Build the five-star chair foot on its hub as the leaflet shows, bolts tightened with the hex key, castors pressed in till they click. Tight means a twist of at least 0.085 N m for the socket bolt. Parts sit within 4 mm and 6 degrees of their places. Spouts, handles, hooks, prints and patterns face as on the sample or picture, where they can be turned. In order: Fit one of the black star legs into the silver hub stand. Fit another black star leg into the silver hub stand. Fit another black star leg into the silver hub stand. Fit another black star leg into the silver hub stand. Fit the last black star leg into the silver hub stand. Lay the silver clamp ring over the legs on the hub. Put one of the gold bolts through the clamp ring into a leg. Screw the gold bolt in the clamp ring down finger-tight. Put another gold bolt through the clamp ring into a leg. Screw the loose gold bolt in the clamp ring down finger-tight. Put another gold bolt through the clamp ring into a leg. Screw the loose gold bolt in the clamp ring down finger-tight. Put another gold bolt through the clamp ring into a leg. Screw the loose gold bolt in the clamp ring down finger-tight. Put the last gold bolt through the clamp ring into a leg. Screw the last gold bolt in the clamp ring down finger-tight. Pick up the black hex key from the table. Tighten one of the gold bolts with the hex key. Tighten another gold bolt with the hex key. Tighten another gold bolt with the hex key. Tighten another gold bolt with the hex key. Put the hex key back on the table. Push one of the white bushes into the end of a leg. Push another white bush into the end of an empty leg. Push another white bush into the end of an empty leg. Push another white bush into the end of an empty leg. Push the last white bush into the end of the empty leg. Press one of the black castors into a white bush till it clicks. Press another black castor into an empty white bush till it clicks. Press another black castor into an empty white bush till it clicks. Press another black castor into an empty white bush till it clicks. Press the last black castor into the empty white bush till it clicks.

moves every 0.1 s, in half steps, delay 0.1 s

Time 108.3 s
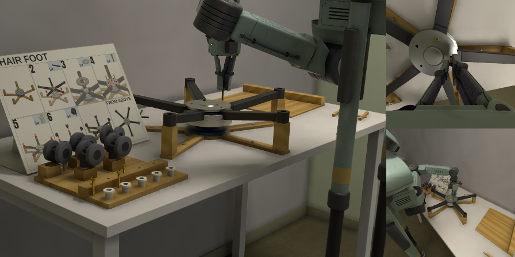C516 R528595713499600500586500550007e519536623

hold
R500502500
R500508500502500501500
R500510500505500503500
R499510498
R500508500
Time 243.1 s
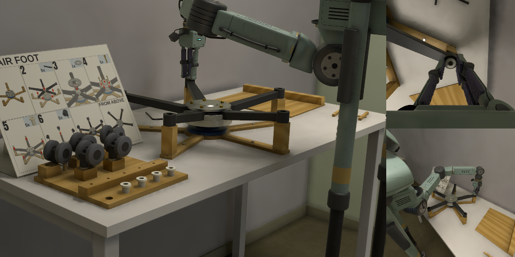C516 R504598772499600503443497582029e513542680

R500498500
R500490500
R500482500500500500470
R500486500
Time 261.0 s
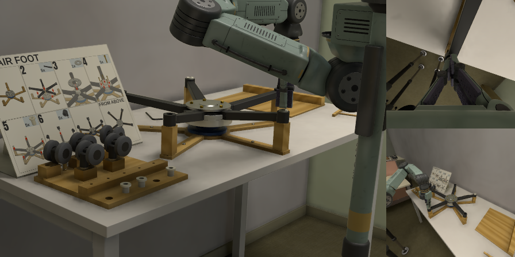C516 R565594661501600501537498593005e505536592

R425496437e493532392
R407516426e496550370
R401528419498500501500e505560365
R399528415
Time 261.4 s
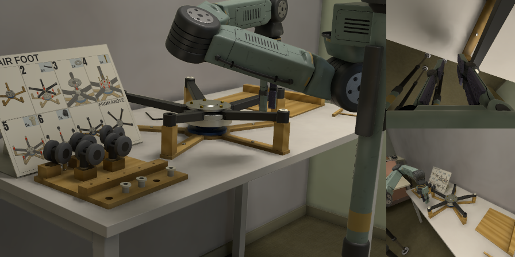C516 R550595649501600502536498593034e503542574

R399528415
R400528417499500502500
R398530418e559514382
R400528417
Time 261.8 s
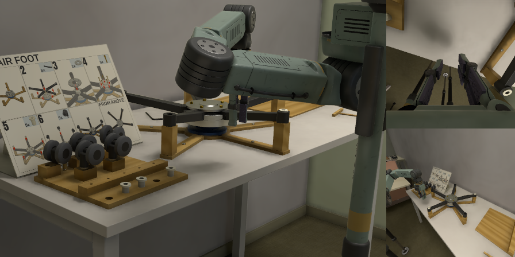C516 R528601630501600501537498593034e512555541

R398528416
R398528418
R401528419
R406528422
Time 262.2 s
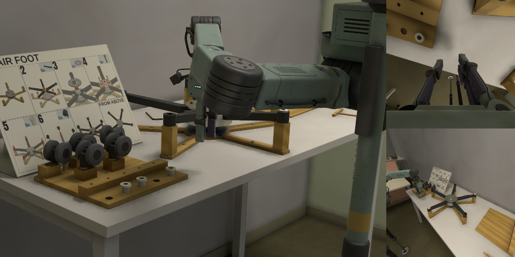C516 R509606615501600501536498593034e522559527

R418534435499500502500
R440540453
R465540475
R486532489499500502500
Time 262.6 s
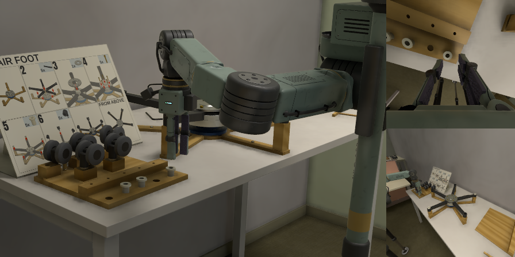C516 R495614602501600501536499593034e529564519

R498520499
hold
hold
hold
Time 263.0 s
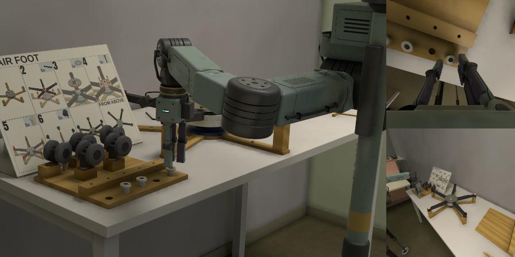C516 R494617601500600500536500593034e529566519

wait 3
R498506501
R496514501
R496518501
R498516501
